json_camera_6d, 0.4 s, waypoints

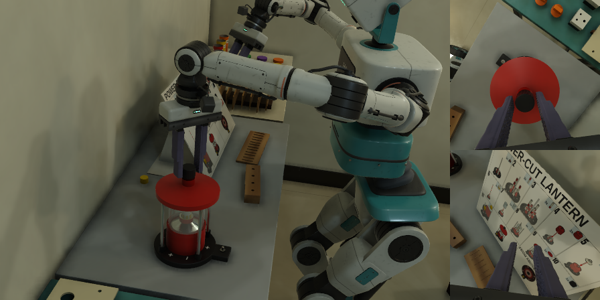R 5 -244 1655, -49 86 12, -58 -43 69, 30. L -83 42 1148, -7 87 48, -83 21 -51, 40. Base. Camera 819, 7 -88 -48
{"right": {"position": [0.005, -0.244, 1.655], "rotation": [-0.649, -0.275, -0.709, -0.579, -0.427, 0.695], "gripper": 0.030}, "left": {"position": [-0.083, 0.042, 1.148], "rotation": [0.545, 0.441, -0.713, -0.835, 0.211, -0.508], "gripper": 0.040}, "base": [0.000, 0.000, 0.000]}

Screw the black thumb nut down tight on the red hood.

{"right": {"position": [0.005, -0.244, 1.655], "rotation": [-0.649, -0.275, -0.709, -0.579, -0.427, 0.695], "gripper": 0.030}, "left": {"position": [-0.083, 0.041, 1.147], "rotation": [0.711, 0.387, -0.588, -0.699, 0.299, -0.649], "gripper": 0.004}, "base": [0.000, 0.000, -0.001]}
